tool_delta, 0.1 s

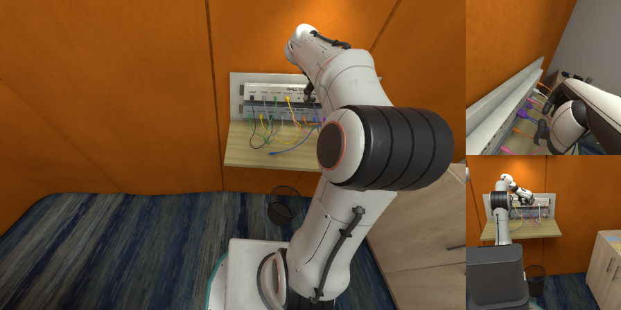R 368 352 628, 11 96 26, 99 -10 -6, 4, tips 25 48 155, 26 85 157, 9 62 105, -14 57 94, -30 55 84. Base. Camera 1418, 0 74 67, 100 0 0

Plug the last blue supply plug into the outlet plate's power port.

R471498491504500482500t500500500i500500500m500500501r500500500l500501500 B500500500
